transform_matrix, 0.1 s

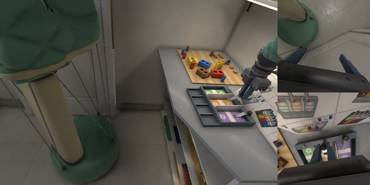R 457 -780 860, 0 0 -100, -74 -67 -1, 18. L 13 352 656, 0 0 -100, 0 100 0, 110. Base. Camera -295 -707 1306, 61 44 -65, 63 -77 7
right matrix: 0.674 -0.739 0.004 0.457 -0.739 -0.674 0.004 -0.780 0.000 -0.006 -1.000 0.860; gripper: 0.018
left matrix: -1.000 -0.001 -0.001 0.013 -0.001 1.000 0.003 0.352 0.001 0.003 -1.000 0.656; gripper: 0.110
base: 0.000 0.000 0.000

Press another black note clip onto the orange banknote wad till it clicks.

right matrix: 0.674 -0.739 0.005 0.457 -0.739 -0.674 0.004 -0.781 0.001 -0.006 -1.000 0.845; gripper: 0.000
left matrix: -1.000 -0.001 -0.002 0.013 -0.001 1.000 0.003 0.352 0.002 0.003 -1.000 0.656
